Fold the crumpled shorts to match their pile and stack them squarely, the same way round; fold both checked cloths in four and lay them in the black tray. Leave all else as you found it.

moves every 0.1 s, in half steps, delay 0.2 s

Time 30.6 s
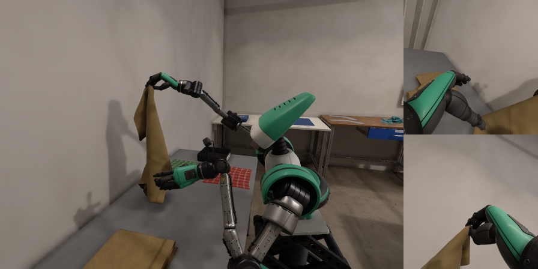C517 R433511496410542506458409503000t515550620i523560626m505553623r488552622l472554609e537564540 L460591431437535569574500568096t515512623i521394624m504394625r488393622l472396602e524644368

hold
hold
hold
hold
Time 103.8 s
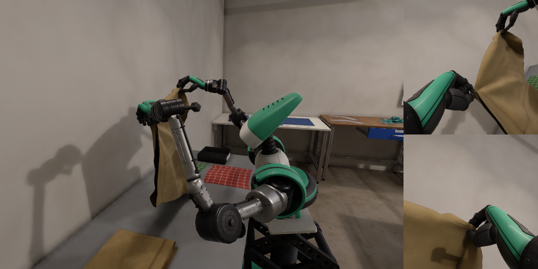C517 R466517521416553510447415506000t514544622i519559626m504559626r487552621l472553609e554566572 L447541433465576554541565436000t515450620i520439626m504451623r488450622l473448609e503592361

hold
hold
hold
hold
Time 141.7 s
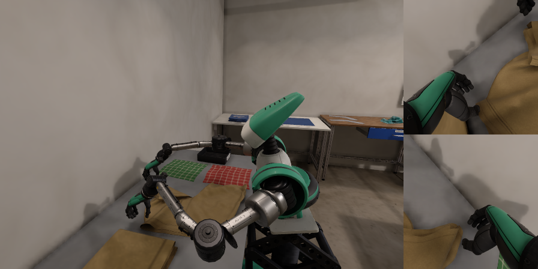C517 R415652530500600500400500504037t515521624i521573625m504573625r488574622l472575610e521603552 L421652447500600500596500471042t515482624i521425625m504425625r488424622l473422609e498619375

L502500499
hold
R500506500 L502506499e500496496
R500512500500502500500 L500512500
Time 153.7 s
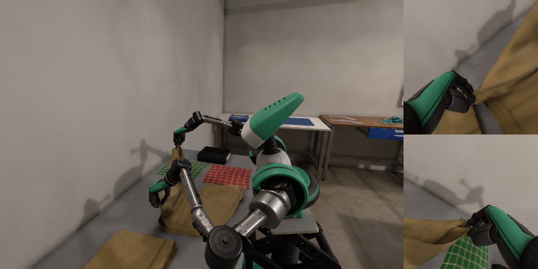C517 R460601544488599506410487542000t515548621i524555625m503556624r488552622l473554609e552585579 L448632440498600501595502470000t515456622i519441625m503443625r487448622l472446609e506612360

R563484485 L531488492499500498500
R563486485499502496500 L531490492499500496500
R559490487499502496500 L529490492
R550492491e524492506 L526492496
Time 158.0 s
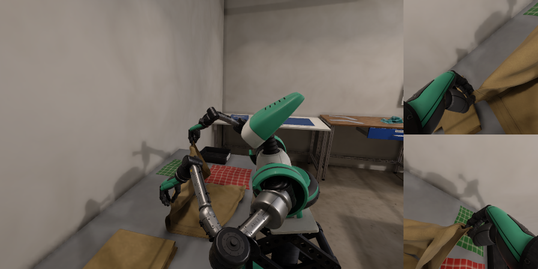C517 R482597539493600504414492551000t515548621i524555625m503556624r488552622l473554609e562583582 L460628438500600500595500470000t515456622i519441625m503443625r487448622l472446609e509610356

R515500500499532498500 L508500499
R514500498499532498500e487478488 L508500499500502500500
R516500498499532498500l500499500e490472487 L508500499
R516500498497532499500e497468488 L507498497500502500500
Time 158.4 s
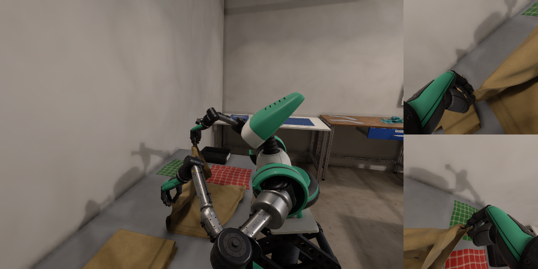C517 R485597539495600504427494568000t515548621i524555625m503556624r488552622l473554609e559582581 L461628438500600500595500469000t515456622i519441625m503443625r487448622l472446609e510610355

R515502500497532499500m501493497e497470488 L507500497
R515500500499532498500e497468486 L508498499
R515502500499532498500e505460485 L508500499
R514502498497530499500t504522488e507454480 L508500499500502500500
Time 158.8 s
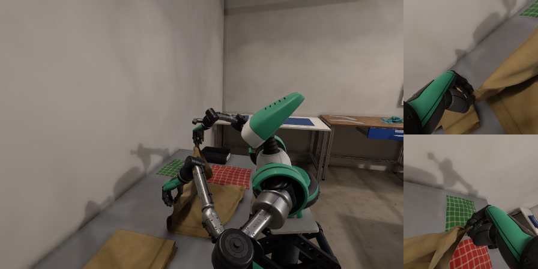C517 R488598539496600503444495583000t515548620i524555625m503556624r488552622l473553609e558576579 L462628437500600500595500468000t515456622i519441625m503443625r487448622l472446609e511610354

R514500498497530499500e511452480 L508498499
R516500498497532497500e506456478 L508498499
R517500500499532498500m501492497e506458478 L507498497
R515500500499532498500i496484493r500499500e506460476 L507500497500502500500
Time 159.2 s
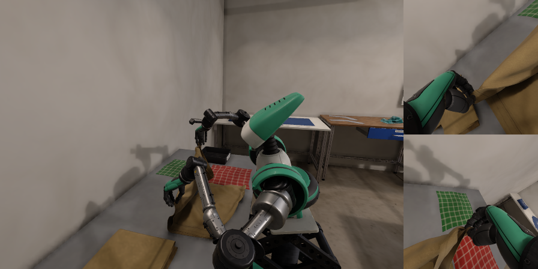C517 R491598539497600503463497593000t515548621i524555625m504556624r488552622l473553609e559568575 L464628437500600500595500467000t515456622i519441625m503443625r487448622l472446609e512610353

R515500500499532498500e507460475 L507500497
R515500500497532499500e506466476 L508500499
R515500500497532499500e506468476 L508500499500502500500
R515500500497532499500e504470477 L508500499
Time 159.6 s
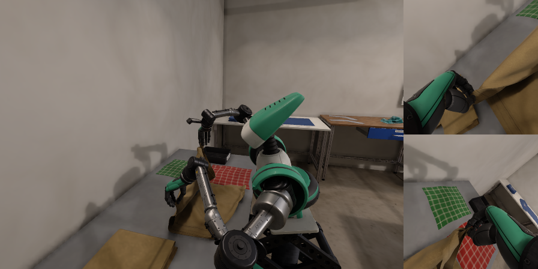C517 R494599539499600502485498599000t514548621i522555625m504555624r488551622l473553609e561560571 L465628437500600500594500467000t515456622i519441625m503443625r487448622l472446609e513609352

R514500498497530499500e504472477 L508500499
R513500499499526498500e501478482 L506498500
R511500500499518498500e501486487 L506500498
R506500500499510498500e501492493
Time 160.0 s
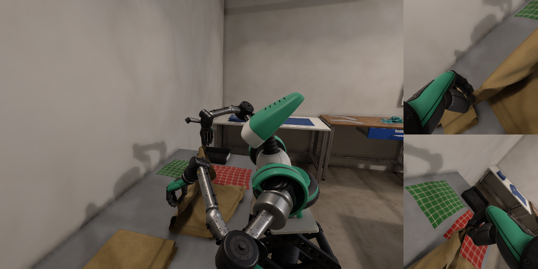C517 R497599538499600500506500600000t514548621i522556625m504556624r488551622l473553609e562554566 L467629437500600500594500466000t515456622i519441625m503443625r487448622l472446609e513609352

hold
hold
hold
hold
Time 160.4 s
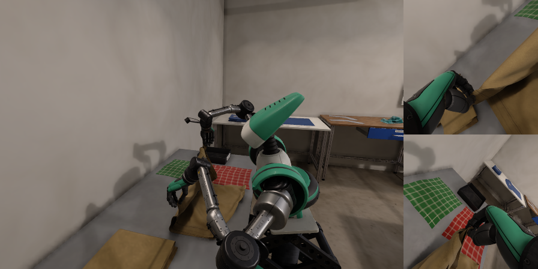C517 R498599538500600500513500599000t514548621i522556625m504556625r488551622l473553609e562552564 L467629437500600500594500466000t515456622i519441625m503443625r487448622l472446609e514609351

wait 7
R498498501 L498500501
R496498501 L496500501 B498500500
R494498502 L494500502 B497500500
R492498501 L492498501 B495500500
R490498502 L490496502 B494500500
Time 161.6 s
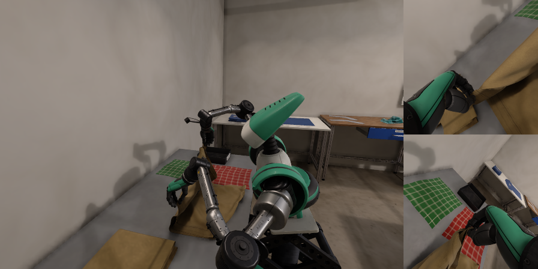C517 R498599538500600500513500599000t514548621i522556625m504556625r488551622l473553609e562552564 L467629437500600500594500466000t515456622i519441625m503443625r487448622l472446609e514609351

R486500503 L486498503 B492500500
R484500504 L484498504 B492500500
R483498505 L482498503 B491500500
R481498506 L480498504 B489500500
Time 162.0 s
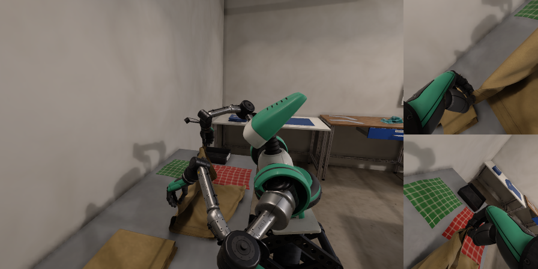C517 R498599538500600500513500599000t514548621i522556625m504556625r488551622l473553609e563552563 L467629437500600500594500466000t515456622i519441625m503443625r487448622l472446609e515610352

R478498505 L476500505 B488500500
R476498505 L476498505 B487500500
R474498506 L474498506 B486500500
R471500508 L473500507 B485500500
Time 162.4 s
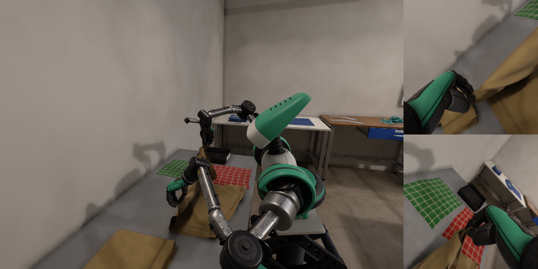C517 R498599538500600500513500599000t514548621i522556625m504556625r488551622l473553609e564552561 L467629437501600500594499466000t515456622i519441625m503443625r487448622l472446609e517610353

R471498508 L470500506501500502500 B485500500
R470500506 L470498506 B484500500
R468500506 L468500506e488496513 B483500500
R468498506 L466500507500500500500 B483500500
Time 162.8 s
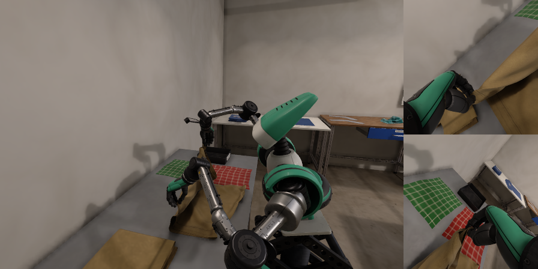C517 R498599539500600500513500599000t514548621i522556625m504556625r488551622l473553609e566552558 L467629437500600500594500466000t515456622i519441625m503443625r487448622l472446609e520611355

R467498509 L466498507 B482500500
R464500508e480498482 L465498510 B482500500
R464500508 L464498508 B482500500
R466496507 L466498507 B482500500
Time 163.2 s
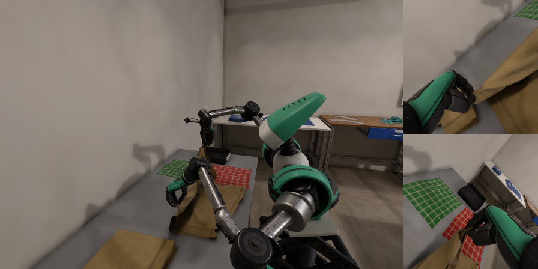C517 R498599538500600500513500599000t514548621i522556625m504556625r488551622l473553609e568553554 L467629437500600500594500465000t515456622i519441625m503443625r487448622l472446609e524611356

R464500508 L464500508 B481500500
R464500508 L464498508 B481500500
R467498509 L466498507 B482500500
R467500509 L466498507 B482500500
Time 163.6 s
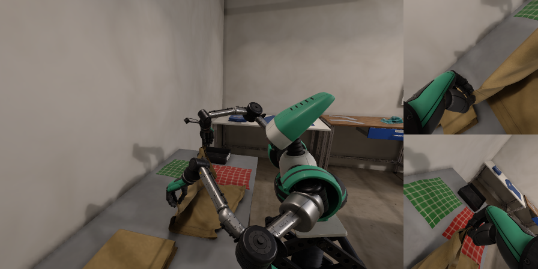C517 R498599538501600500513500599000t514548621i522556625m504556625r488551622l473553609e571553549 L467629437500600500594500465000t515456622i519441625m503443625r487448622l472446609e528611359

R466500507 L467500509 B483500499
R466500507 L467500509 B483500499
R469498508 L469500508 B484500500
R471500508 L470498506 B484500501
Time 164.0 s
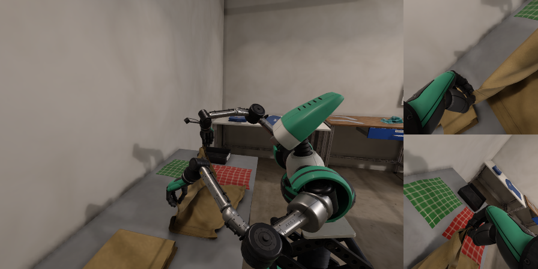C517 R498599539501600500513500599000t514548621i522556625m504556625r488551622l473553609e573555544 L467629437500600500594500465000t515456622i519441625m503443625r487448622l472446609e532611362

R473498507 L472498505 B485500500
R474498504 L474498504 B486500500
R474498506 L474498506 B487500500
R476500505e485504480 L476498505 B488500500
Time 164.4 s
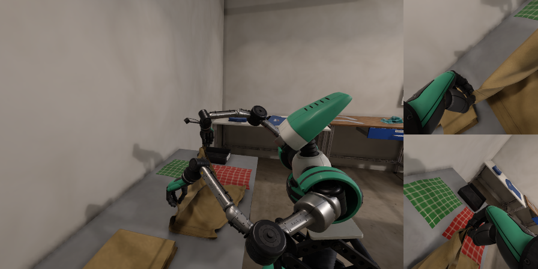C517 R498599539501600500513500599000t514548621i522556625m504556625r488551622l473553609e575557539 L467629437500600500594500465000t515456622i519441625m503443625r487448622l472446609e536611364

R479500506 L479500506 B489500500
R483498505 L482500503 B490500500
R484498504 L484498504 B491500500
R486498503 L486498503 B492500500
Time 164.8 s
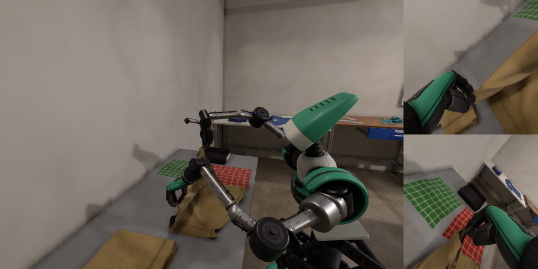C517 R498599539500600500513500599000t514548621i522556625m504556625r488551622l473553609e577558535 L467629437500600500594500465000t515456622i519441625m503443625r487448622l472446609e539611367

R488498503 L488498503 B494500500
R492498501 L490500502 B495500500
R494500500 L494500502
R496500501 B498500500
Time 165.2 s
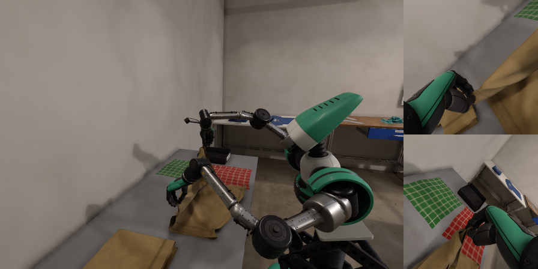C517 R498599539500600500513500599000t514548621i522556625m504556625r488551622l473553609e577560532 L467629437500600500594500465000t515456622i519441625m503443625r487448622l472446609e542611368

L498498501
hold
hold
hold
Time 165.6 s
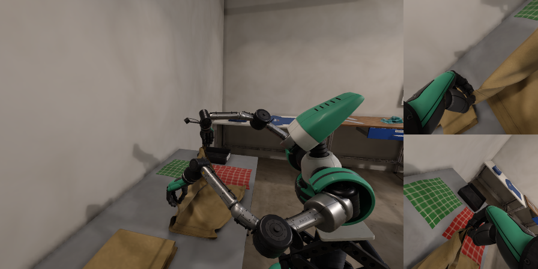C517 R498599539500600500513500599000t514548621i522556625m504556625r488551622l473553609e578561531 L467629437500600500594500465000t515456622i519441625m503443625r487448622l472446609e542611369

hold
hold
R500498500505496502500
R499498498512490502500
R501496497519484503500
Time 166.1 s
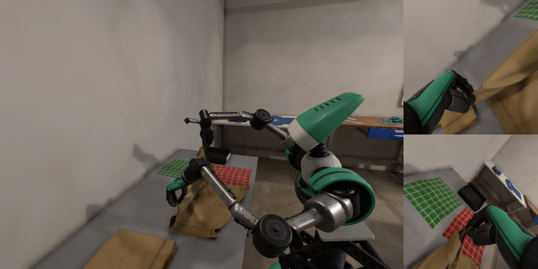C517 R498599539500600500513500599000t514548621i522556625m504556625r488551622l473553609e578561531 L467629437500600500594500465000t515456622i519441625m503443625r487448622l472446609e542610369

R501494497524480506500
R501494497526478507500
R499496496526478507500
R499496496526478507500i498483493
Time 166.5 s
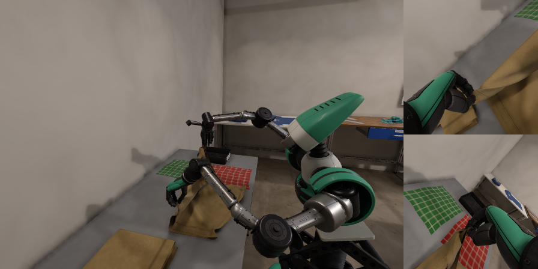C517 R497599539496599514501486599000t514548621i522555625m504555625r488551622l473553609e580558532 L467629437500600500594500465000t515456622i519441625m503443625r487448622l472446609e542610369

R499498498526478507500
R501498497526476507500t505523488
R501498497526476507500l500499500e514496518
R502496499526478507500e510506526
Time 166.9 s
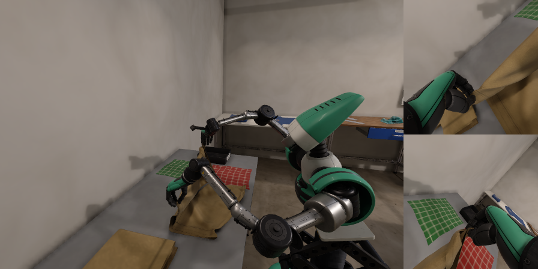C517 R497598539489595531487468594000t513548621i520555625m504556625r488551622l473553609e583555533 L467629437500600500594500465000t515456622i519441625m503443625r487448622l472446609e542611369

R500498500526478507500t506523487m501491496e509510527
R500498500526478507500i500482492
R499498498526478507500e511506522
R501498497528478506500e510510524
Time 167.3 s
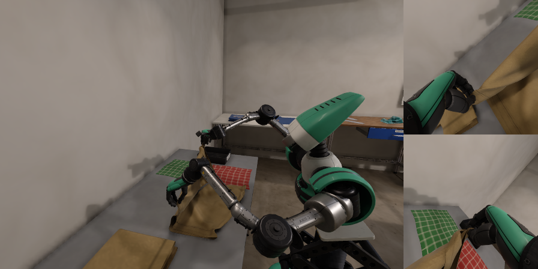C517 R496598539480588543476453585000t513548621i520556625m504556625r488551622l473552609e586555538 L467629437500600500594500465000t515456622i519441625m503443625r487448622l472446609e542610369

R502500499528478506500t504524487i494486494r500499500
R501500502526478507500i493489494e512510525
R501498502525478509500e513516532
R501502502523478514500i496486493e513524538
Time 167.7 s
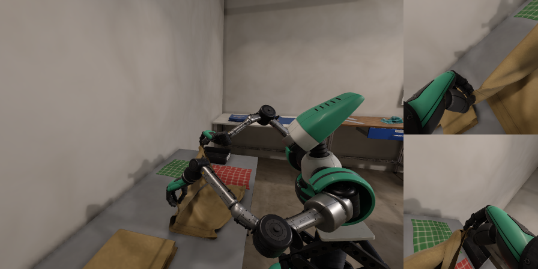C517 R496597539467576557465435567000t514548621i525551624m504556625r488551622l473552609e588557542 L467629437500600500594500465000t515456622i519441625m503443625r487448622l472446609e542611369

R503500501519478520500e514526540
R503500503517478521500e516528541
R503500503517478521500e514534540
R501502504518478523500e513538538
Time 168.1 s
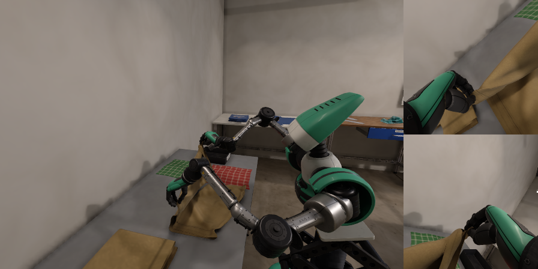C517 R495597539451563561464422551000t513549621i524552624m503557625r488550622l473552609e590561549 L467629437500600500594500465000t515456622i519441625m503443625r487448622l472446609e542611369

R500502504518478523500e513542538
R500502504518478523500e517538536
R502500506520480522500e516540534
R502500506520480522500e519544536
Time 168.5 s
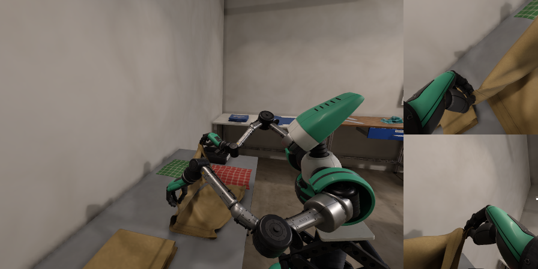C517 R494597540433546558469412535000t513549621i524552624m504557625r488550622l473552609e593568556 L467629437500600500594500465000t515456622i519441625m503443625r487448622l472446609e542611369

R501500504518478523500e520544533
R500504504518478523500e522544532
R499502507518478523500e519542527
R499502507518478523500e519544525
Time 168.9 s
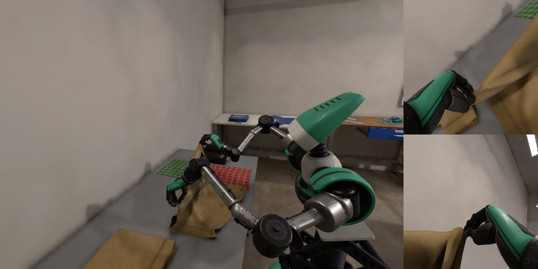C517 R494596540419528552480404520000t513549621i524552624m504557625r488550622l473552609e597576563 L467629437500600500594500465000t515456622i519441625m503443625r487448622l472446609e542610369

R500502506517478521500e518540523
R500502506516482517500
R499498507512488514500e513526512
R500496504506494509500m501489495
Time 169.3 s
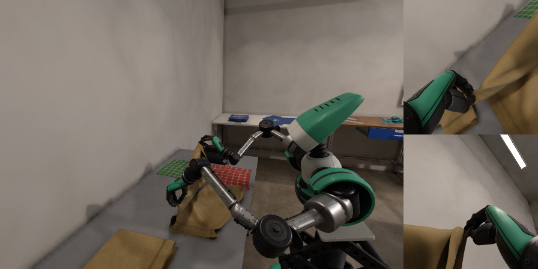C517 R494597540410510542492400506000t513548621i524551624m504557625r488550622l473552609e600584568 L467629437500600500594500465000t515456622i519441625m503443625r487448622l472446609e542611369

R501500502
hold
Rl500499500
hold
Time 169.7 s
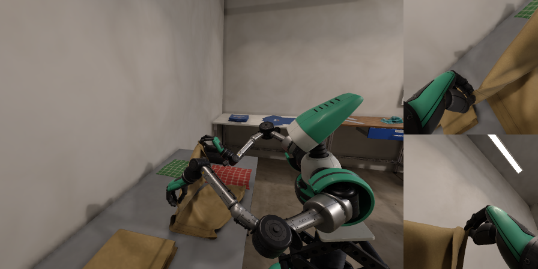C517 R494596541408504538497400502000t513548621i524551624m503557626r488550622l473552609e602588570 L467628437500600500594500465000t515456622i519441625m503443625r487448622l472446609e542611369

hold
hold
hold
hold
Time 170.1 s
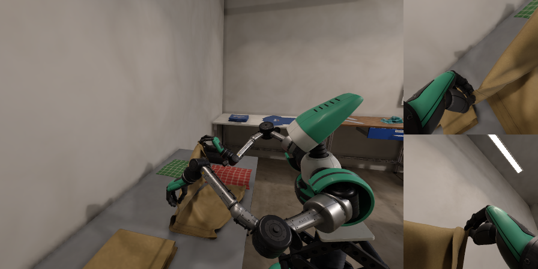C517 R493596541408504538496400502000t513548621i524551624m503557626r488550622l472551609e602588569 L467629437500600500594500465000t515456622i519441625m503443625r487448622l472446609e542611369

hold
hold
hold
hold
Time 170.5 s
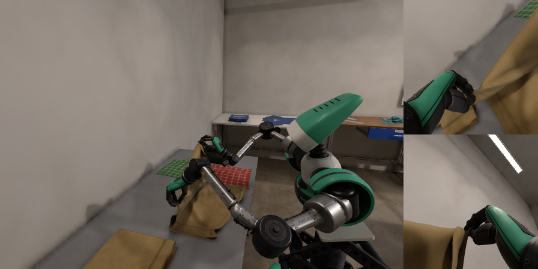C517 R493596541408504538496400502000t513548621i524551624m503557626r488550622l473551609e602588569 L467629437500600500594500465000t515456622i519441625m503443625r487448622l472446609e542611369

hold
hold
hold
hold
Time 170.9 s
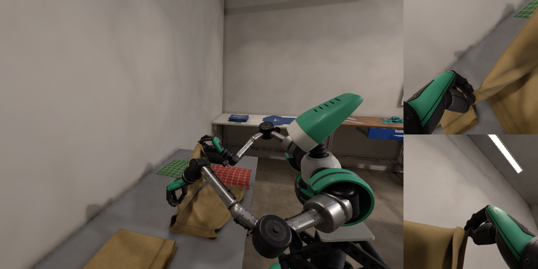C517 R493596541408504538496400502000t513548621i524551624m503557626r488550622l473551609e602588569 L467629437500600500594500465000t515456622i519441625m503443625r487448622l472446609e542611369

R510502498500498500500 L506500500
R519508494499496496500e522512513 L512504497
R533514491498496494500e533524519 L522508495
R543516489497496493500e541528520 L528508495
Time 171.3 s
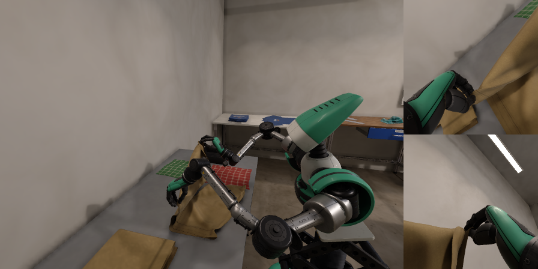C517 R494597540407504538496400502000t513548621i524551624m503557626r488550622l473551609e602588570 L467629437500600500594500465000t515456622i519441625m503443625r487448622l472446609e542611369

R547520488496494491500e544530519 L530510494
R545518488496492491500i496487494e548532517 L530510494
R544518487499492492500e547526515 L530510494
R544518487499494492500e544522513 L530510494
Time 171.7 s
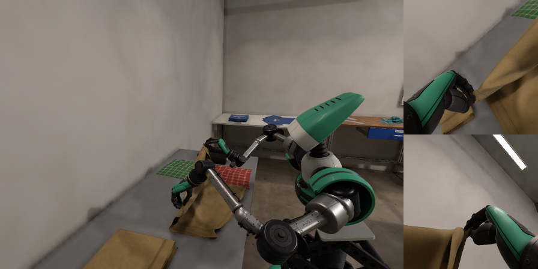C517 R502601538407511534490401504000t513548621i524551624m503557626r488550622l473551609e610593573 L473631436500600500594500466000t515456622i519441625m503443625r487448622l472446609e544612365

R537514490497496493500e536514509 L524508495
R527510493498496494500e526504505 L517504495
Ri498486493e514500503
R506500498
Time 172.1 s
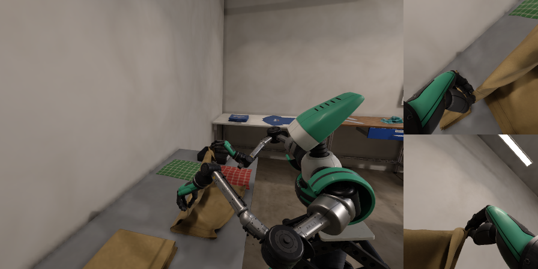C517 R510604536406516531484401505000t512549621i522552624m503557626r488550622l473551609e618598576 L478633435500600500594500465000t515456622i519441625m503443625r487448622l472446609e546613361

R500500500 L500500500
hold
Ri497486494
hold
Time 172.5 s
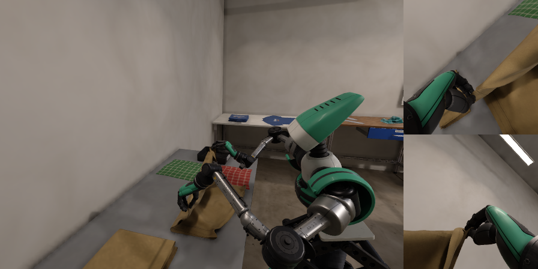C517 R511605535406517530484401505000t512549621i523552624m503557626r488550622l473551609e620598576 L478633435500600500594500466000t515456622i519441625m503443625r487448622l472446609e547614360

R498500501 L498498501 B499500500
R496500501 L496498501 B498500500
R493498503 L492498501 B496500500
R490498502 L490498502 B494500500
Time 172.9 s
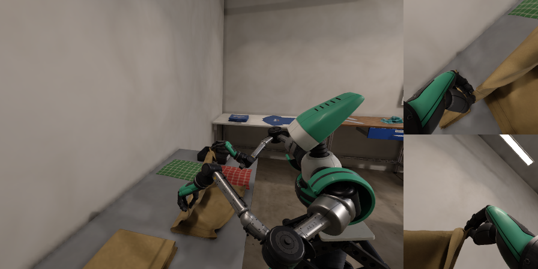C517 R511605535406517530484401505000t512549621i523551624m503557626r488550622l473551609e620598576 L478633435500600500594500465000t515456622i519441625m503443625r487448622l472446609e547614360

R486498502 L484498504 B492500500
R484498502 L483498505 B490500500
R479498506 L478498505 B488500500
R476500505 L476498505 B487500500
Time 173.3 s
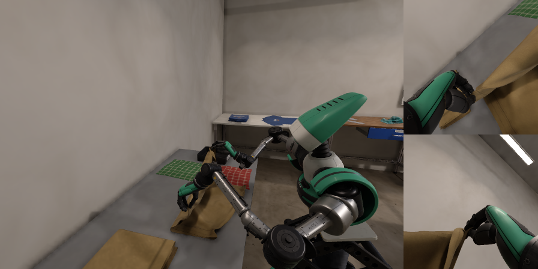C517 R511605535406517530484401505000t512549621i523551624m503557626r488550622l473551609e620597576 L478633435500600500594500465000t515456622i519441625m503443625r487448622l472446609e548614362

R474498506 L474498506 B486500500
R473498507 L472498505 B485500500
R470498506 L468500506 B484500500
R470498506 L468498506 B484500500
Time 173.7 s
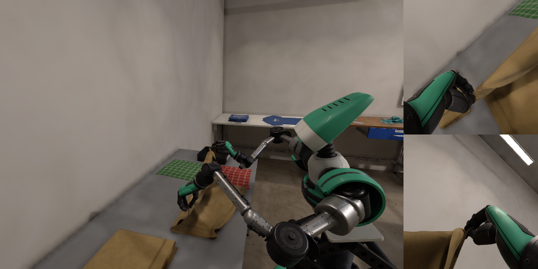C517 R511605535406517530484401505000t512549621i523551624m503557626r488550622l473551609e622597574 L478633435500600500594500465000t515456622i519441625m503443625r487448622l472446609e551613364

R468498506 L468498506 B483500500
R467500509e475492491 L466498507 B482500500
R466500507 L467498509 B482500500
R469498508 L468498506 B482500500
